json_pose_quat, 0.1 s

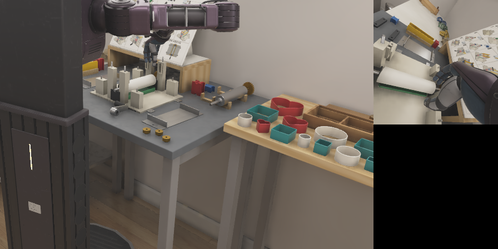R 391 -109 964, 0 0 -100, 63 78 0, 43, tips 13 12 104, 18 67 105, 3 67 105, -11 68 102, -23 70 92. Base. Camera -1036 -795 1415, 86 31 -40, 37 -92 8
{"arm": {"position": [0.391, -0.109, 0.964], "rotation": [0.001, -0.332, -0.943, -0.002], "gripper": 0.043, "thumb": [0.013, 0.012, 0.104], "index": [0.018, 0.067, 0.105], "middle": [0.003, 0.067, 0.105], "ring": [-0.011, 0.068, 0.102], "little": [-0.023, 0.070, 0.092]}, "base": [0.000, 0.000, 0.000]}

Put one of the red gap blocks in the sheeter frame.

{"arm": {"position": [0.392, -0.127, 0.967], "rotation": [-0.002, -0.409, -0.912, 0.000], "thumb": [0.013, 0.011, 0.104], "index": [0.018, 0.068, 0.105], "ring": [-0.011, 0.069, 0.102]}}
